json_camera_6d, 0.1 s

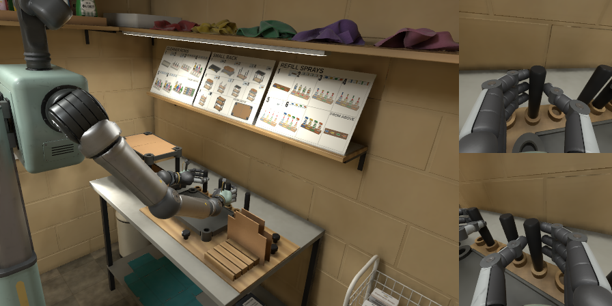R -6 184 1500, 27 -18 95, 96 16 -24, 23, tips 0 -23 146, 23 16 148, 0 18 147, -23 17 147. L -134 129 1622, 80 3 60, 56 34 -76, 22, tips 0 21 146, 23 -17 147, 0 -18 147, -23 -18 147. Base. Camera 1619, 6 -93 -37
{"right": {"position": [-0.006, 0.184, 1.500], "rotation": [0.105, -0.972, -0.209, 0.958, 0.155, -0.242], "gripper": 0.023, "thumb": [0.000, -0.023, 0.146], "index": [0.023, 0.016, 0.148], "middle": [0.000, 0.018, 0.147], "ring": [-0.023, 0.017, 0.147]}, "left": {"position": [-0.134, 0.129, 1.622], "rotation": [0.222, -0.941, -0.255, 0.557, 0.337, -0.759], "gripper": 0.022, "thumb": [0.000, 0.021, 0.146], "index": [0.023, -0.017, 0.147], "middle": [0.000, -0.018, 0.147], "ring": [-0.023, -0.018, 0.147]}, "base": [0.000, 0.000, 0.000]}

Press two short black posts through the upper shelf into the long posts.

{"right": {"position": [-0.006, 0.184, 1.500], "rotation": [0.105, -0.972, -0.209, 0.958, 0.155, -0.242], "gripper": 0.006, "thumb": [0.000, -0.009, 0.141], "index": [0.023, 0.009, 0.145], "middle": [0.000, 0.010, 0.144], "ring": [-0.023, 0.012, 0.145]}, "left": {"position": [-0.134, 0.129, 1.622], "rotation": [0.222, -0.941, -0.256, 0.557, 0.338, -0.759], "gripper": 0.005, "thumb": [0.000, 0.003, 0.139], "index": [0.023, -0.010, 0.144], "middle": [0.000, -0.009, 0.144], "ring": [-0.023, -0.011, 0.144]}, "base": [0.000, 0.000, 0.000]}
